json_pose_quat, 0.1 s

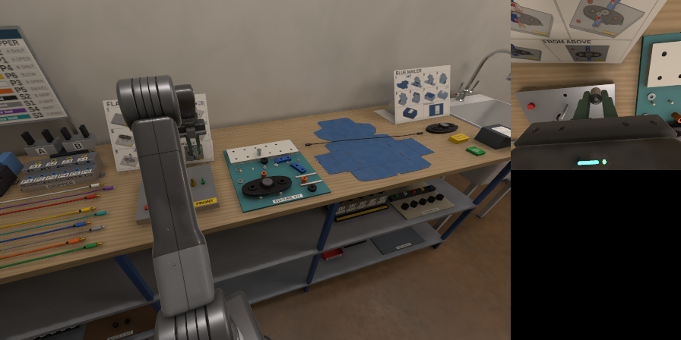R 707 -157 110, 0 0 -100, -17 -98 0, 21. Camera -91 -39 627, 69 -35 -63, -45 -89 0
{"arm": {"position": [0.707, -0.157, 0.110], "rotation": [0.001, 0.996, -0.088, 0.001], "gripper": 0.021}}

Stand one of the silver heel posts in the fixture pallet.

{"arm": {"position": [0.698, -0.100, 0.102], "rotation": [0.000, 0.996, -0.087, 0.000], "gripper": 0.010}}
